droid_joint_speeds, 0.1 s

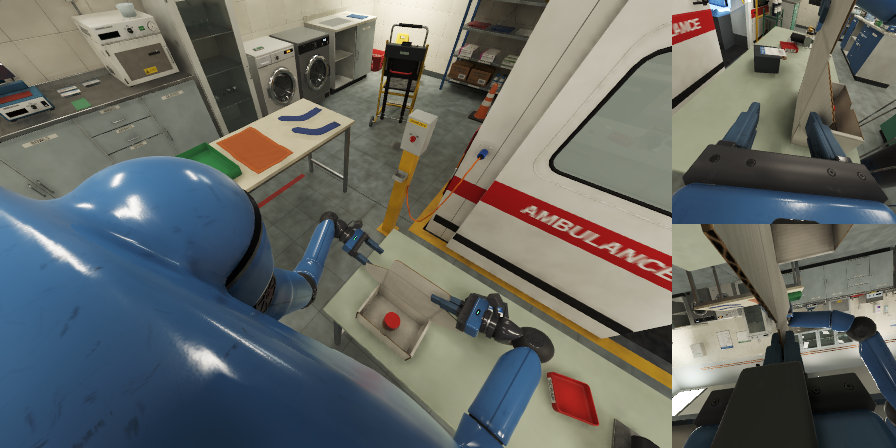R joints 4 3 99 71 -97 100, 456 -33 256, 1 94 -34, -100 1 0, 7. L joints 26 14 68 67 -105 75, 494 199 167, 11 -93 -35, -99 -11 0, 65. Torso joints 823. Base. Camera 88 48 920, 46 39 -80, 65 -76 0

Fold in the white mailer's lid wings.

[0.00, 0.01, -0.02, 0.00, 0.00, 0.00, 0.93, -0.11, -0.30, 0.38, 0.01, -0.15, 0.07, 0.30, 0.000, 0.000, 0.000, 0.00]
